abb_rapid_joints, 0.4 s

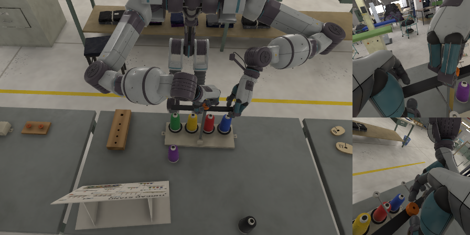R joints 88 26 -59 103 104 -86 -47, 575 73 1082, -4 5 -100, -50 86 7, 15, tips 16 34 133, 35 83 135, 8 56 87. L joints 71 71 -54 140 44 -64 78, 572 177 1062, 13 -35 -93, -99 -2 -13, 21, tips 24 -29 134, 25 -87 135, 9 -54 93. Torso joints 491. Base. Camera 1183 -30 1850, -58 -2 -81, -5 100 0
T_ROB_R: MoveAbsJ [87.9,26.1,-59.4,102.6,103.8,-86.1,-47.3], vmax, fine, tool0;
T_ROB_R: g_MoveTo 15.1;
T_ROB_R: Set_thumb [15.7,33.7,132.6];
T_ROB_R: Set_index [35.3,82.6,135.5];
T_ROB_R: Set_middle [8.5,55.9,86.5];
T_ROB_L: MoveAbsJ [70.7,70.7,-53.7,140.3,44.1,-63.6,77.6], vmax, fine, tool0;
T_ROB_L: g_MoveTo 21.0;
T_ROB_L: Set_thumb [24.1,-29.0,133.5];
T_ROB_L: Set_index [25.2,-86.6,134.9];
T_ROB_L: Set_middle [8.5,-54.3,93.3];
Set_torso [490.9];
Set_base [0.0,0.0,0.0];

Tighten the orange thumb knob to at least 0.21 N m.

T_ROB_R: g_MoveTo 0.0;
T_ROB_R: Set_thumb [12.1,45.5,131.7];
T_ROB_R: Set_index [38.4,69.9,133.4];
T_ROB_R: Set_middle [8.5,55.9,85.8];
T_ROB_L: g_MoveTo 21.1;
T_ROB_L: Set_thumb [24.1,-28.9,133.5];
T_ROB_L: Set_index [25.1,-86.8,135.0];
T_ROB_L: Set_middle [7.8,-54.3,92.8];
